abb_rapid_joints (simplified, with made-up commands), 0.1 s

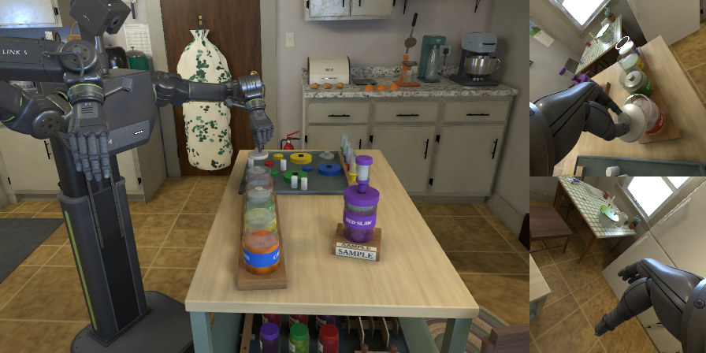R joints 156 54 -140 118 86 -81 89, 478 -307 1185, 0 0 -100, 79 -62 0, 81, tips 13 -10 103, 18 89 104, 3 90 105, -11 90 102, -24 88 86. L joints 49 71 -39 125 78 -71 13, 457 240 1049, -1 0 -100, -82 57 1, 9, tips 13 -23 104, 13 -52 105, 6 -37 53, -9 -36 47, -19 -36 42. Torso joints 748. Base. Camera 1117 -711 1447, -51 76 -39, 84 55 -2
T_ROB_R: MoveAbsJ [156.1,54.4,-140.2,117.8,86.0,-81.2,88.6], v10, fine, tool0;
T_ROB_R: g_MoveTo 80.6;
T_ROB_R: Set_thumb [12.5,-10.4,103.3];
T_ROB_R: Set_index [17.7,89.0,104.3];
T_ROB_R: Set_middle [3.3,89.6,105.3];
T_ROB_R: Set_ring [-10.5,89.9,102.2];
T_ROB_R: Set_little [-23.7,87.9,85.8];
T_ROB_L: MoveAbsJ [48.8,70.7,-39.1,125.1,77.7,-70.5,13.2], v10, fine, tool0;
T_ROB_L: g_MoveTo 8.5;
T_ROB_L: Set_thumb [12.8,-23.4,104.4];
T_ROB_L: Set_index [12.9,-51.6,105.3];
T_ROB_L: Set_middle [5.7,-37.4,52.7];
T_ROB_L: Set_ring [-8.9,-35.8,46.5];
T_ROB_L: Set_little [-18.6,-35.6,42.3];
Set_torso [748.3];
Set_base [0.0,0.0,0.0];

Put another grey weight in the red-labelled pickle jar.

T_ROB_R: MoveAbsJ [156.3,54.5,-140.2,118.0,86.1,-81.3,88.7], v10, fine, tool0;
T_ROB_L: MoveAbsJ [53.1,64.3,-46.3,123.0,71.5,-70.7,16.7], v300, fine, tool0;
T_ROB_L: g_MoveTo 0.0;
T_ROB_L: Set_thumb [14.6,-41.1,99.1];
T_ROB_L: Set_index [15.8,-34.1,98.6];
T_ROB_L: Set_middle [5.6,-37.4,53.5];
T_ROB_L: Set_ring [-8.6,-35.6,46.8];
T_ROB_L: Set_little [-18.1,-35.2,42.8];
Set_base [0.1,0.0,0.0];
